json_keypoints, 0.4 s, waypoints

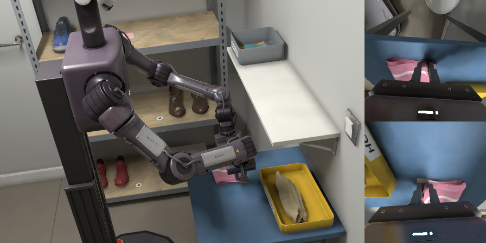R 518 -52 25, 6 35 -94, -100 0 -7, 18. L 509 56 22, 6 -35 -94, 100 0 6, 18. Base. Camera 240 -1318 1207, 4 82 -57, 99 -12 -9
{"right": {"points": [510.6, -93.6, 137.5, 537.5, -52.1, 26.5, 499.3, -52.3, 23.8]}, "left": {"points": [501.8, 97.5, 134.0, 528.1, 56.0, 22.8, 490.4, 55.8, 20.4]}, "base": [0.0, 0.0, 0.000]}

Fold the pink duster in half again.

{"right": {"points": [518.1, -93.3, 137.6, 545.1, -51.8, 26.6, 506.9, -51.9, 23.9]}, "left": {"points": [509.0, 97.6, 135.1, 535.5, 56.3, 24.0, 497.8, 56.1, 21.5]}}
